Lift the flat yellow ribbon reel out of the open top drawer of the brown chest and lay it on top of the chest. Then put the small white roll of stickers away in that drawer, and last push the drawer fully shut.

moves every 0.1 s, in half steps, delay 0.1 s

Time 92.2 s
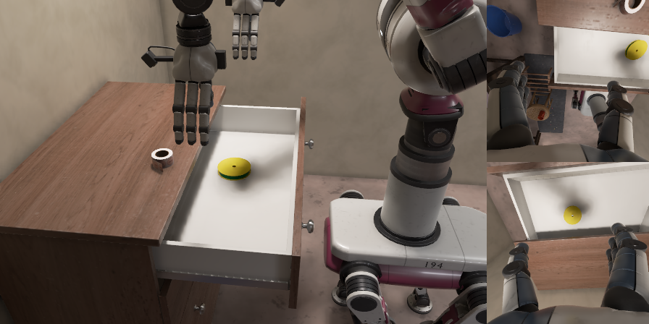C534 R504595528500600500486500401126t500425645i523574647m500574647r477574647e565511573 L480598429500600500514500599126t500576645i523426647m500426647r477426647e551507443

hold
R497514499e490510503
R492536498e476524510
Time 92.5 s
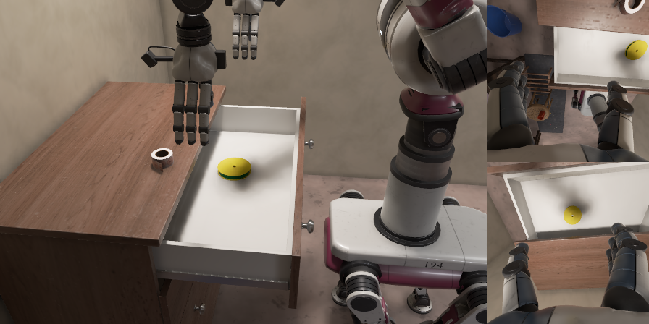C534 R504595528500600500486500401126t500425645i523574647m500574647r477574647e565512573 L480598429500600500514500599126t500576645i523426647m500426647r477426647e551507443

R484564496e463536504
R477584493e457542495
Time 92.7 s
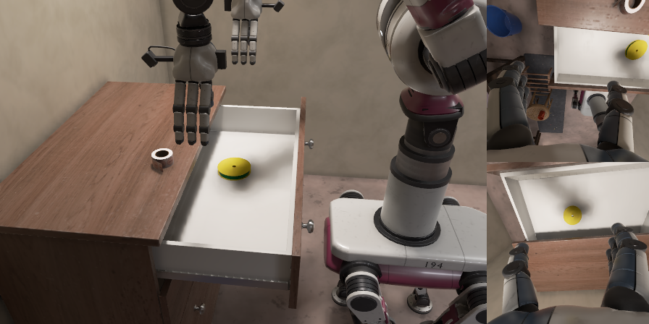C534 R502601528500600500486500401126t500425645i523574647m500574647r477574647e561515574 L480598429500600500514500599126t500576645i523426647m500426647r477426647e551507443

R476598491
R474600492
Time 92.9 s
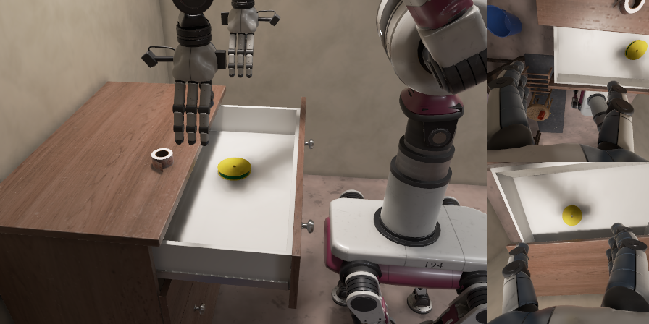C534 R500612527500600500486500401126t500425645i523574647m500574647r477574647e556520572 L480598429500600500514500599126t500576645i523426647m500426647r477426647e551507443

R475600494
R477600493
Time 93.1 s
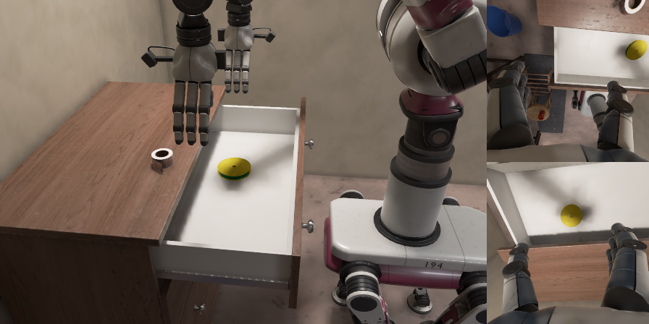C534 R497622526501600500486500401126t500425645i523574647m500574647r477574647e551526570 L480598429500600500514500599126t500576645i523426647m500426647r477426647e551507443

R480602494
R481602495
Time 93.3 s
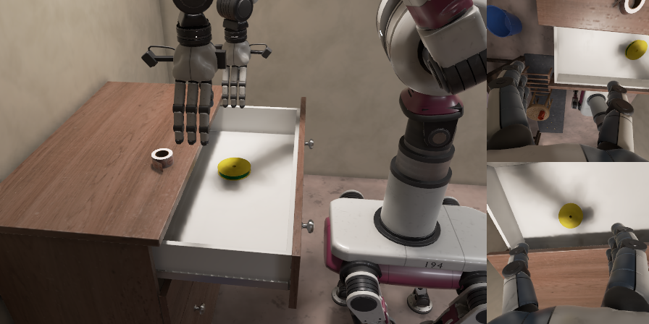C534 R495633525501600500486500401126t500425645i523574647m500574647r477574647e547532568 L480598429500600500514500599126t500576645i523426647m500426647r477426647e551507443

R484602496
R485602495
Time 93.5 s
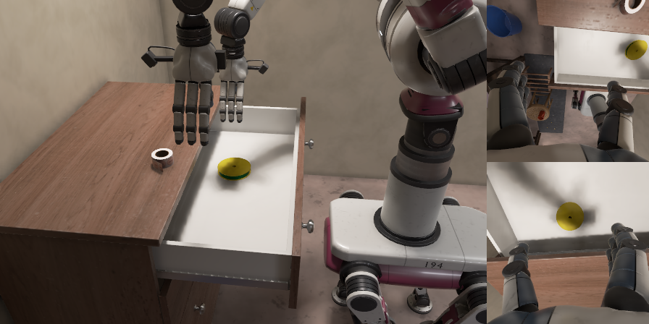C534 R493643525501600500486500401126t500425645i523574647m500574647r477574647e543539566 L480598429500600500514500599126t500576645i523426647m500426647r477426647e551507443

R490602495
R492602498
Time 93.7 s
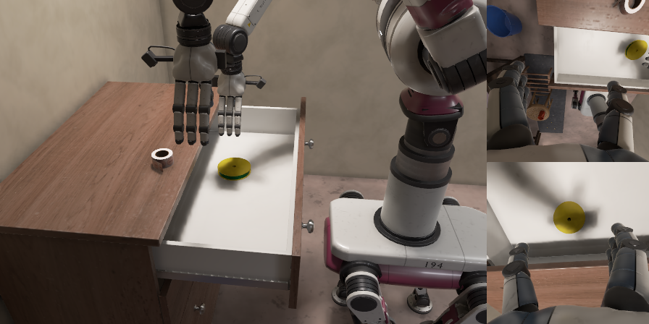C534 R492654524501600500486500401126t500425645i523574647m500574647r477574647e539546564 L480598429500600500514500599126t500576645i523426647m500426647r477426647e551507443

R495602499
R497604499
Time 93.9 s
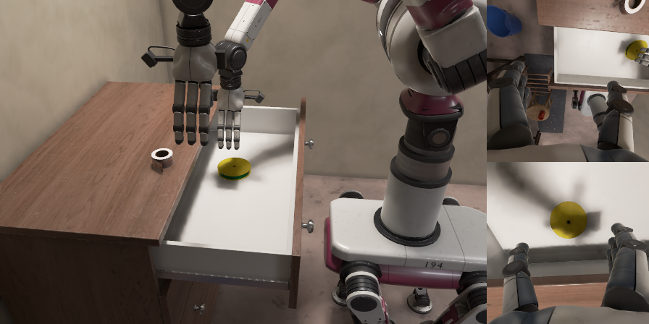C534 R491665524501600500486500401126t500425645i523574647m500574647r477574647e537554562 L480598429500600500514500599126t500576645i523426647m500426647r477426647e551507443

R498594501
R500576500
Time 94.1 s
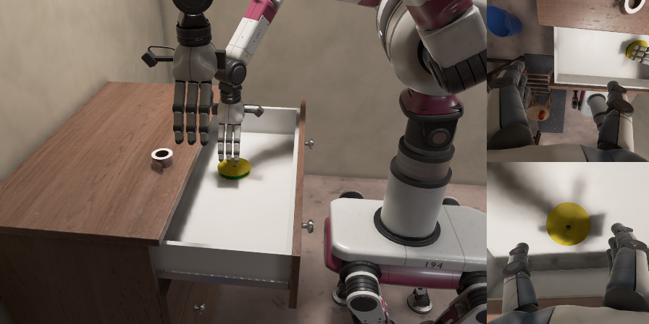C534 R491675524501600500486500401126t500425645i523574647m500574647r477574647e535561560 L480598429500600500514500599126t500576645i523426647m500426647r477426647e551507443

R500554500
R500538500
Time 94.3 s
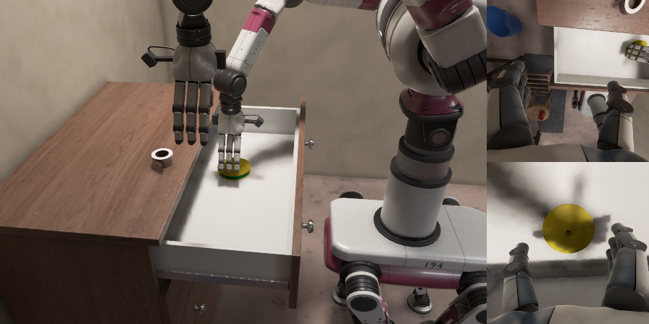C534 R491681524500600500486500401126t500425645i523574647m500574647r477574647e534566559 L480598429500600500514500599126t500576645i523426647m500426647r477426647e551507443

R500522500
hold
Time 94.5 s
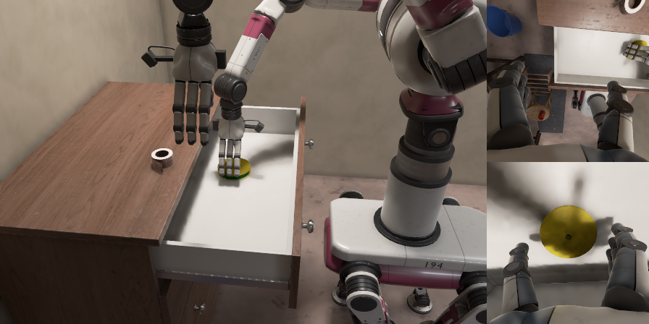C534 R491684524500600500486500401126t500425645i523574647m500574647r477574647e534568559 L480598429500600500514500599126t500576645i523426647m500426647r477426647e551507443

R500502500
hold
hold
